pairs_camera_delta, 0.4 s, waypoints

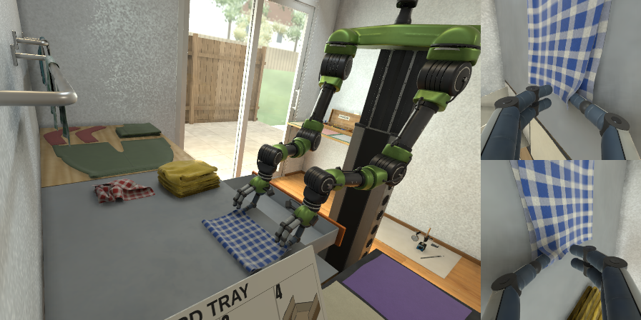R 2 185 987, -66 73 -17, -47 -58 -67, 29, tips 0 -25 146, 12 22 146, -12 22 146. L 141 270 816, -66 73 -17, 47 58 67, 27, tips 0 23 145, 12 -21 146, -12 -21 146. Base. Camera 1382, 12 -93 -36

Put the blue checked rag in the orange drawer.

R: position x=+0 y=+0 z=+0 grip=-5 thumb thumb_x=+0 thumb_y=+3 thumb_z=+0 index index_x=+0 index_y=-1 index_z=+1 middle middle_x=+0 middle_y=-2 middle_z=+0 | L: grip=-3 thumb thumb_x=+0 thumb_y=-1 thumb_z=+1 index index_x=+0 index_y=+1 index_z=+0 middle middle_x=+0 middle_y=+1 middle_z=+1 | base forward=+0 left=+0 turn_left=+0.0
